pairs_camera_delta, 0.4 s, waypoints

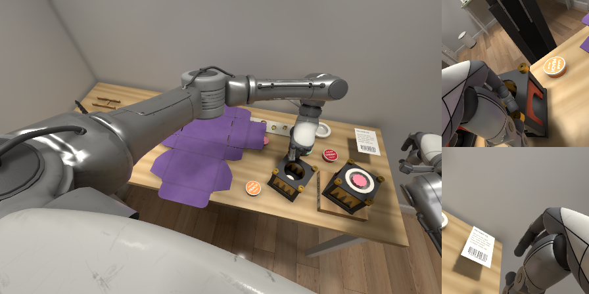R 537 26 605, 18 32 93, 38 -90 23, 14, tips 16 29 122, 18 72 124, 7 47 80, -11 43 71. L 243 22 713, 1 56 83, 22 -81 54, 4, tips 17 -37 122, 19 -65 123, 7 -48 68, -11 -47 60. Base. Head 24 56. Camera 1511, 0 -56 -83

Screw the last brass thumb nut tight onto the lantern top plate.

R: position x=+0 y=+0 z=+0 grip=-1 thumb thumb_x=+0 thumb_y=+0 thumb_z=+0 index index_x=+0 index_y=+0 index_z=+0 middle middle_x=+0 middle_y=+0 middle_z=+0 ring ring_x=+0 ring_y=+0 ring_z=+0 | L: position x=+0 y=+0 z=+0 rotation rx=+0.2 ry=+4.3 rz=+7.1 grip=-4 thumb thumb_x=+0 thumb_y=-10 thumb_z=-3 index index_x=+2 index_y=+11 index_z=-5 middle middle_x=+0 middle_y=+0 middle_z=+0 ring ring_x=+0 ring_y=+0 ring_z=+0 | base forward=+0 left=+0 turn_left=+0.0 | head pan=-0.1 tilt=+0.0
